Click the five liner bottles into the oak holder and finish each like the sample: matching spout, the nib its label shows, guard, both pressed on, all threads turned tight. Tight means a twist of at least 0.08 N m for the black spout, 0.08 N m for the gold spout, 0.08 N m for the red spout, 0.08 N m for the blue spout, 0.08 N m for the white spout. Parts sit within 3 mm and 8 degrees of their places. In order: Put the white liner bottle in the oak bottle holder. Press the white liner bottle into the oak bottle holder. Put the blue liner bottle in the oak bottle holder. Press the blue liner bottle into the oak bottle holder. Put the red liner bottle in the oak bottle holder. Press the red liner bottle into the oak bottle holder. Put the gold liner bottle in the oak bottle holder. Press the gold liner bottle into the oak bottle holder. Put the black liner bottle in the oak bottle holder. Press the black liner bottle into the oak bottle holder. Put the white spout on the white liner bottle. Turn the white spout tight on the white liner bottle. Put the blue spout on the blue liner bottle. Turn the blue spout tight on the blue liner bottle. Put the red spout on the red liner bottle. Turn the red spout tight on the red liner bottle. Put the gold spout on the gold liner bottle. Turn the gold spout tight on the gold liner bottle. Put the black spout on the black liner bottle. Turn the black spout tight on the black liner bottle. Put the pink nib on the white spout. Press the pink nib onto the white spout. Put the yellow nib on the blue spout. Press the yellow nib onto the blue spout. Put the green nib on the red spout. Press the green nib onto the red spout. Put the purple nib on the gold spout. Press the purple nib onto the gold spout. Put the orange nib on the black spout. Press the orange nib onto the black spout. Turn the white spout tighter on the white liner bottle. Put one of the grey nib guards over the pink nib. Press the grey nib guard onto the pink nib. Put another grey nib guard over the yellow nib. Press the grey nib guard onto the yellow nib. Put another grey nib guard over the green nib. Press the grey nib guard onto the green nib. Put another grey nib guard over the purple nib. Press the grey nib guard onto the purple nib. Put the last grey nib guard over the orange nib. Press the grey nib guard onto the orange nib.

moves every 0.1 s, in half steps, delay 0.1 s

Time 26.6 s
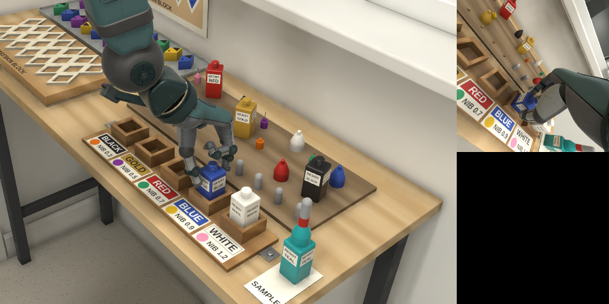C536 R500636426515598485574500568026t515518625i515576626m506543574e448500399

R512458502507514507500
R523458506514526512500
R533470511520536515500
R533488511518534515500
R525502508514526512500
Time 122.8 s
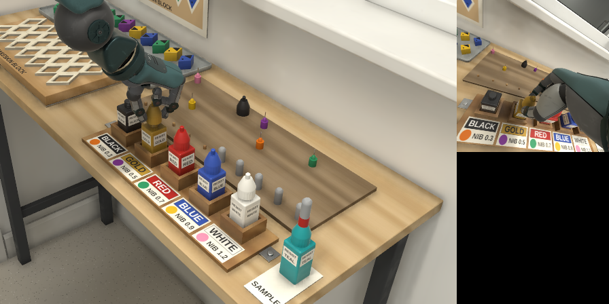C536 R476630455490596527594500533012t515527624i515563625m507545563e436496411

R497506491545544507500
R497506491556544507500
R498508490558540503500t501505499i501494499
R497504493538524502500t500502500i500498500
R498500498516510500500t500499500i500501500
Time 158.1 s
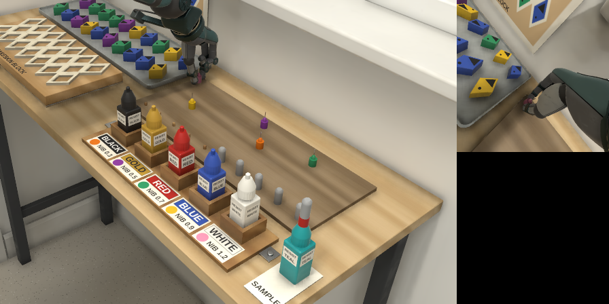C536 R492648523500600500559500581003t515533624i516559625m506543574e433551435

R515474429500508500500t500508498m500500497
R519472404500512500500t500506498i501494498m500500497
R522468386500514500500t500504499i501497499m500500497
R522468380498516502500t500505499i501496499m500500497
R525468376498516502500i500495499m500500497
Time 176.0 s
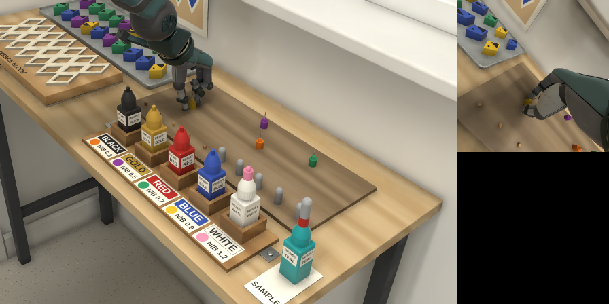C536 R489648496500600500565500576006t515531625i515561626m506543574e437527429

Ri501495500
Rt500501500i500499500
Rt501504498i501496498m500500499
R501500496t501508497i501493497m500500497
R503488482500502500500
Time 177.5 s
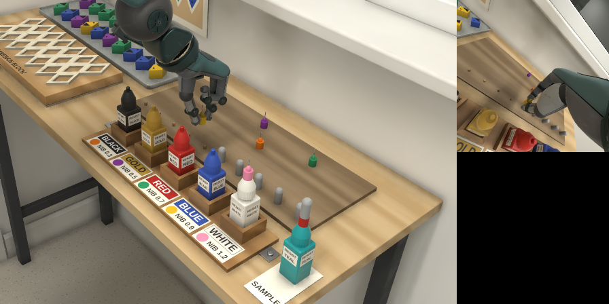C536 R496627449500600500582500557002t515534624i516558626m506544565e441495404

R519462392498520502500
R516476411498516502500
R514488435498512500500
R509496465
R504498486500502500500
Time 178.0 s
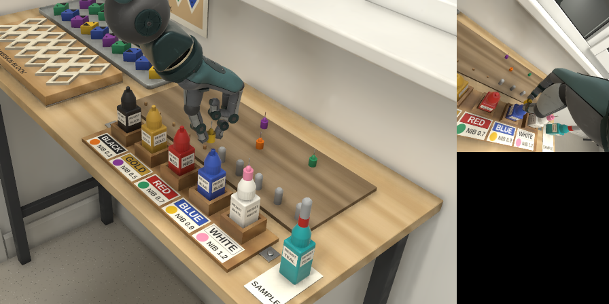C536 R500620427500600500590500544003t515534625i516558626m506545564e441488394

hold
hold
hold
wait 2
R502500500
hold
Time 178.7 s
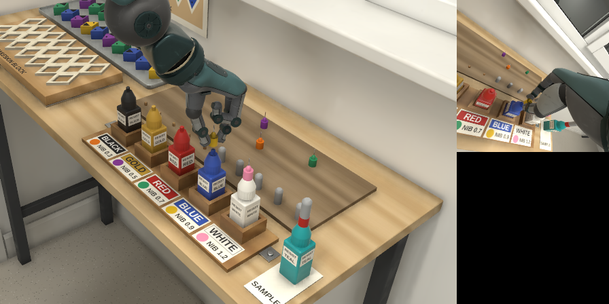C536 R500620426500600500590500543003t515534625i516558626m506545564e441488393

hold
hold
R500508500
R502514502
R502516502
R500512502
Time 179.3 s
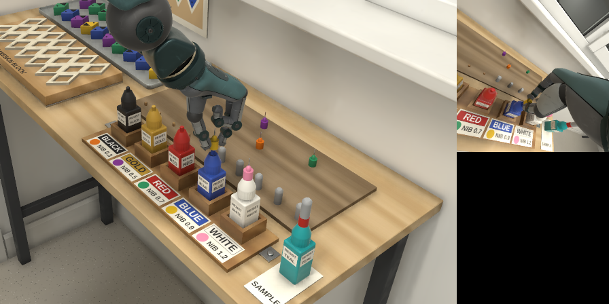C536 R501622426500600500590500543003t515534625i516558626m506545564e442490394

R500510500
R500508500
R500506500
hold
hold
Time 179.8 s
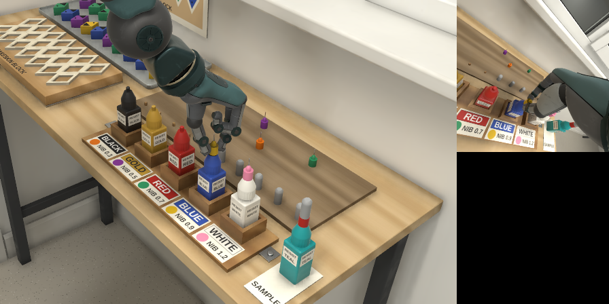C536 R500624426500600500590500543003t515534625i516558626m506545564e443491395

Rt500506498i501494498m500500499
R500502500t500502499i500498499
Rt500499500i500501500m500500501
Rt500497500i499503500m500500501
Rt500496500i499504500
R500498500
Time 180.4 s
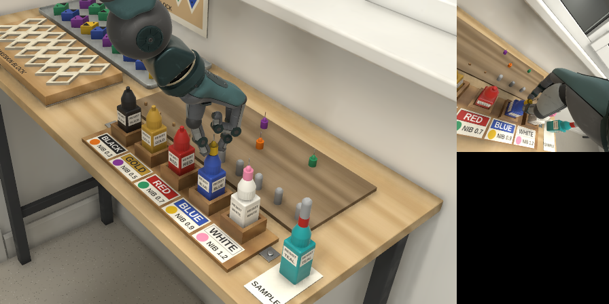C536 R500624426500600500590500543006t515531625i516560626m506545564e443491395

R498488498t500499500i499503500m500500502
R496478497i500502500
Rt500501500m500498505
R498494500m500499504
R500500500
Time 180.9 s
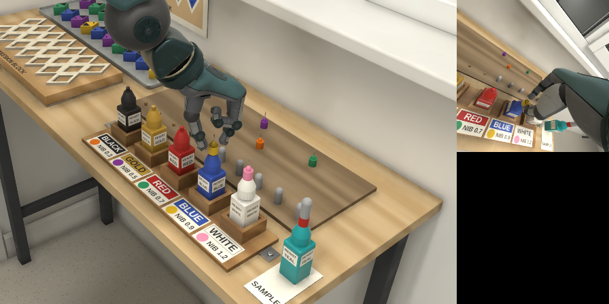C536 R500621426500600500590500543009t515530624i515563626m506544568e441489394

Rt500506500i500494500m500500506
hold
Rt500505500i500494500
Rt500505500i501494500
Rt500505500i501494500
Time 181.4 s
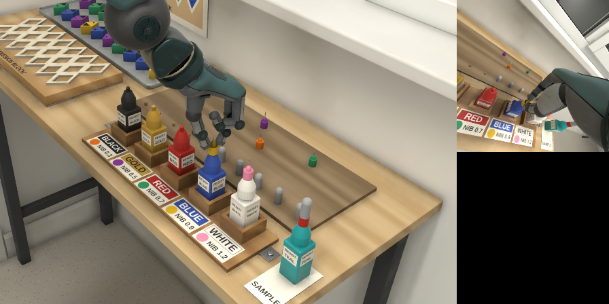C536 R500621426500600500590500543000t515535625i516558626m506543574e441489394

Rt500505500i500499500
R498506498t500503499i501494498
R498514498t501507497i502490496m500500498
R498522498t501509496i502487495m500500497
R494530497t501511496i502487496m500500497
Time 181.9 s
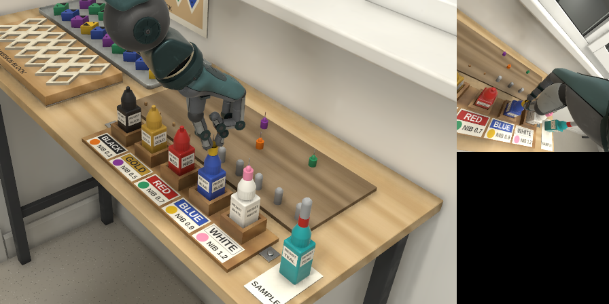C536 R500622426501600500590499543000t515537624i516555626m506543573e442490394

R492534497t501512496i502486495m500500497
R492536497m500500497
hold
Rm500500497
R493538495
Rm500500497
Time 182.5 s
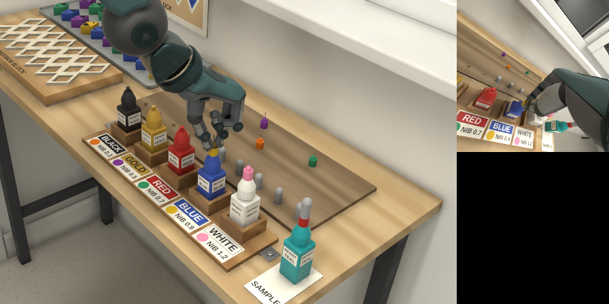C536 R500622426502600501590498543000t515537624i516554626m506544567e443490394

hold
R494526497t501506498i501493498m500500499
R496508497t500499500i500499500m500500501
R498498500t500498500i500502500
R498496500t500496500i500504499
R498486498t500491500i499511499m500500502
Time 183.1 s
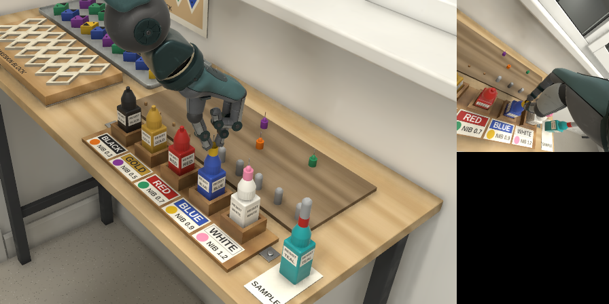C536 R500621426500600500590500543000t515536624i516556626m507544567e441489394

R500466498t500493500i499511499m500500502
R500462500i499508500m500500502
Ri500502500m500500502
Rm500500502
Rm500500502
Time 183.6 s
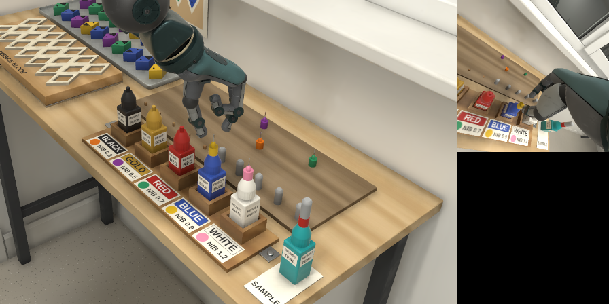C536 R500616426500600500590500543012t515528624i515567625m507544570e438485392

Ri500499500m500500502
R506494503m500500502
R517486509m500500502
R535494520m500500502
R556514533m500500502
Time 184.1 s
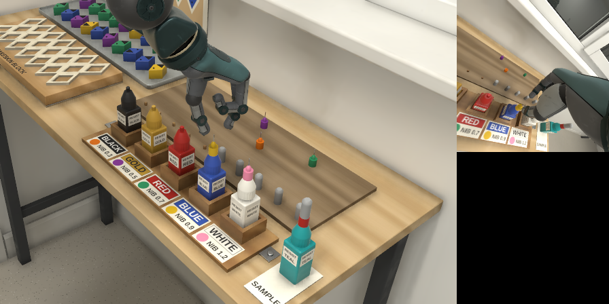C536 R502614427500600500590500543011t515528624i516566625m507543572e439486393

R576534544500498500500
R593546553
R598550558
R600550560
R598550558
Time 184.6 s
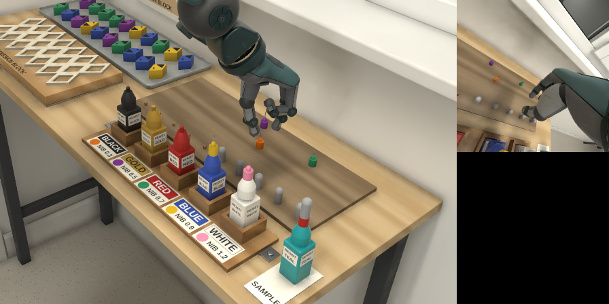C536 R525624440499600500590501544011t515528624i516566625m507543574e451507400

R595550555500498498500
R576550544
R548548530
R524536516
R509516505
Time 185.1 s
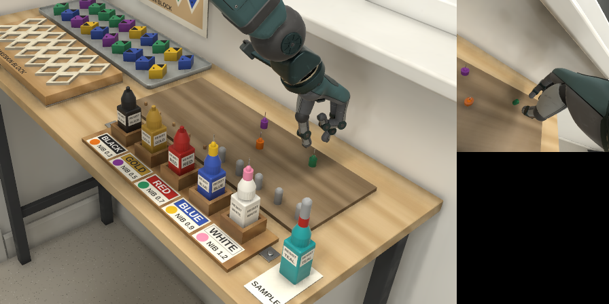C536 R544637451499600499589501545011t515528624i516566625m507543574e458531404

hold
R500500500
hold
hold
R497520506
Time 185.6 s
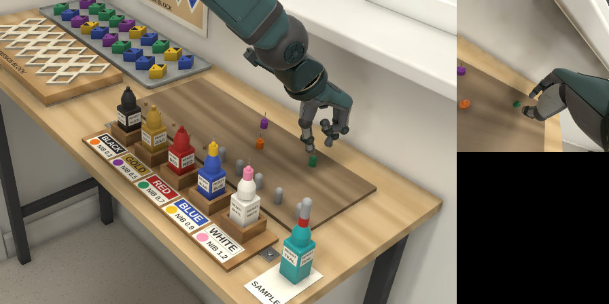C536 R545638452500600500589500545011t515528624i516566625m507543574e458532404

R494538513500498500500
R494546511
R497540506t501504500i500496500
R500526502
R500512500t500504500i500496500
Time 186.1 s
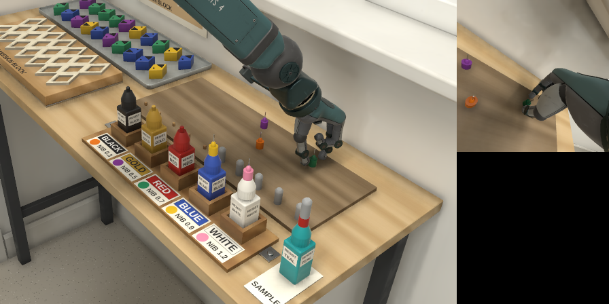C536 R544648454500600500589500546007t515531624i516563625m507543574e458541405

Rt500504500i500496500
Ri500496500
Rt500504500i500496500
Rt500501500i500499500
R496498499t501504498i501495498m500500499
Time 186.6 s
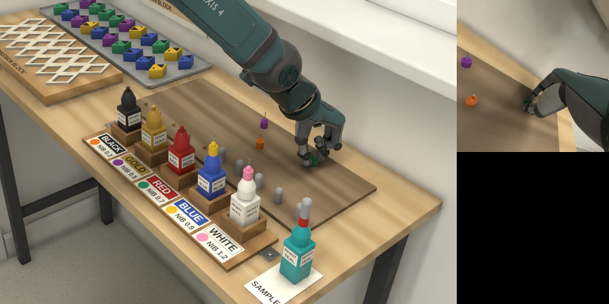C536 R544648454500600500589500546003t515534625i515560626m507543574e458541405

R483488495t500507497i501493497m500500497
R463474490500498500500
R436458484500496500500t500507498i501494498m500500497
R410448478500496500500m500500497
R394444476500496500500m500500497
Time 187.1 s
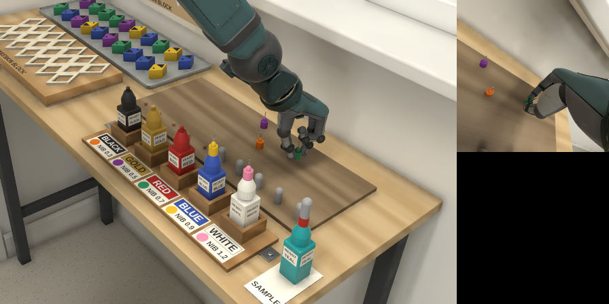C536 R528638450501600500588499548002t515534624i516559625m507544570e455522405

R389442473500494502500m500500497
R387442473498494502500
R387442473498492502500t501507498m500500497
R391446475500492502500
R398452478500494502500m500500497
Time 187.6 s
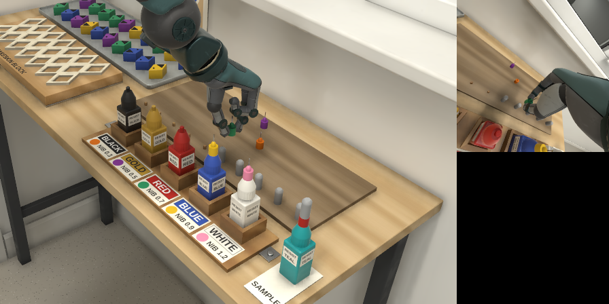C536 R501625443501600500585499553002t515534624i516559625m507544566e442495402

R420468482500494502500
R441484487
R468494495m500501498
hold
hold
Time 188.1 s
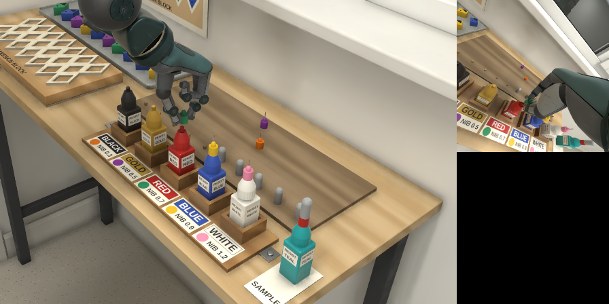C536 R488620440500600500583500555002t515534624i516559625m507545563e436487401

hold
hold
hold
R498502502500498500500
R493502503
R495508503
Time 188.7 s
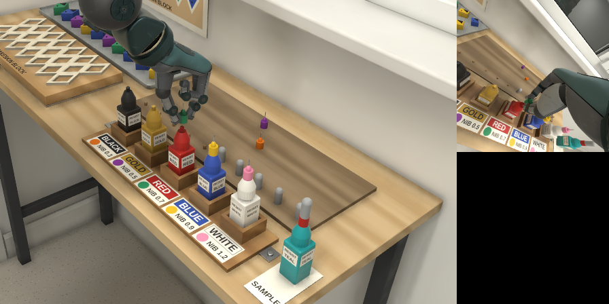C536 R488620440500600500583500556002t515534624i516559625m507545563e436487401

R498512502
R500514500
R500512500
R500510500
R500508500
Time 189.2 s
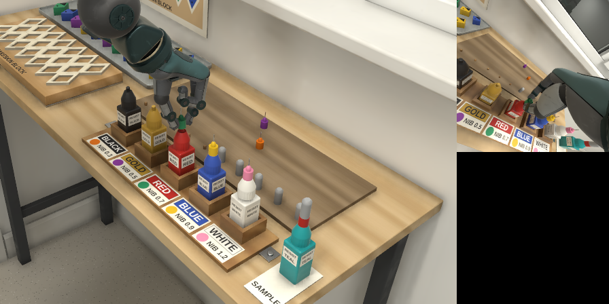C536 R487623441500600500583500556002t515534624i516559625m507545563e437490403

R500506500
hold
hold
hold
Rt501503499i500497499
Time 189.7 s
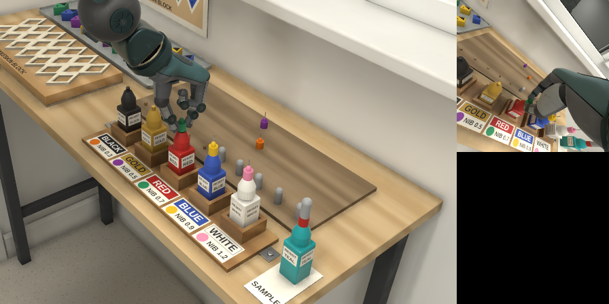C536 R488624441500600500583500556002t515535624i516559625m507545563e438490403

R500502500t501500500i500499500
Rt500498500i500502500
hold
R500500500
R500496500
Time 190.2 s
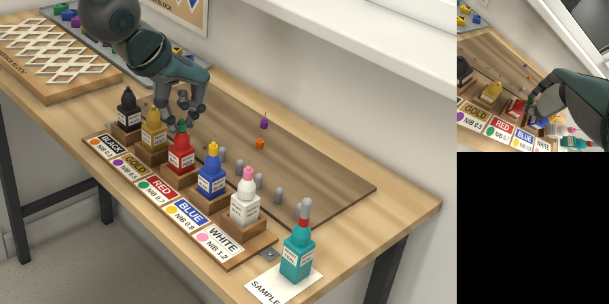C536 R487624441500600500583500556005t514532624i516561625m507545563e438490403

R500486498
R500478498t501499500i500501500m500500502
R500484498m500499507
Rt500498501i499502501m499499505
Rm499498505
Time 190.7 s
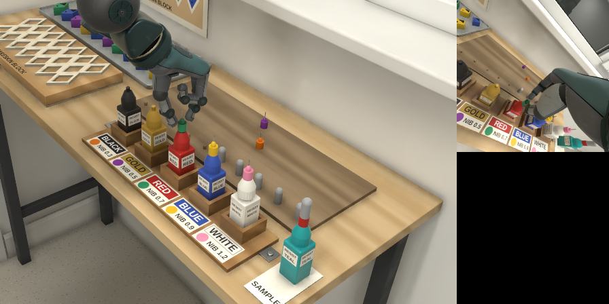C536 R487621440500600500583500556007t515531624i516562625m507544568e436488402

Rt500503500i500496500m499500507
R500498500t500505500i501494500
Rt500505500i501494500m500501504
Rt500504500i501495500
Rt500504500i500494500
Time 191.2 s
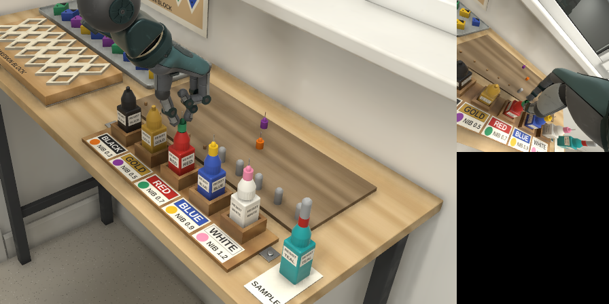C536 R488621440500600500583500556000t515536624i516557626m506543574e436488402

Rt500504500i500494500
Rt500501500i500497499
Rt500504498i501494497m500500499
Rt501509497i502491496m500500497
Rt502513495i502490495
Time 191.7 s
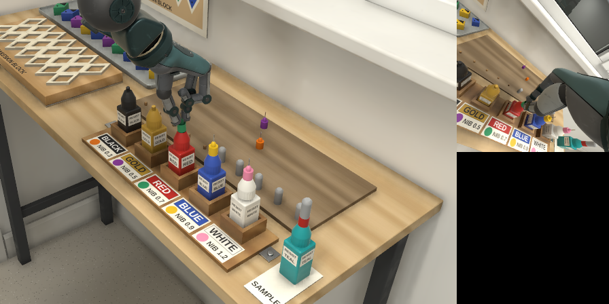C536 R488621441500600500583500556000t515536624i517552626m506544573e436488401

R498504498m500500497
R496512497i501492496m500500497
R496518497t501507498i501493497m500500497
R496526497t501504499i501493498m500500497
R495534495
